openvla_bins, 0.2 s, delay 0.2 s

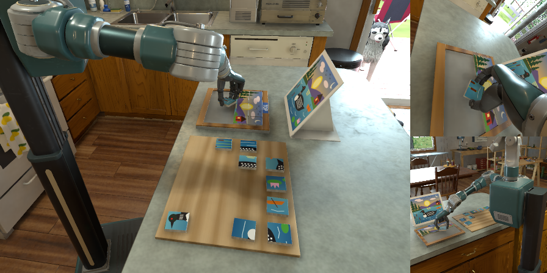R 84 -138 1024, 1 83 56, 67 -42 61, 46, tips 15 14 124, 24 74 126, 7 75 125, -10 42 57, -22 42 52. Base. Camera 1472, -2 -81 -58

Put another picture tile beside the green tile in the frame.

132 115 148 127 101 108 81 128 128 128 128 128 128 128 128 128 128 128 128 128 128 128 128 128 128
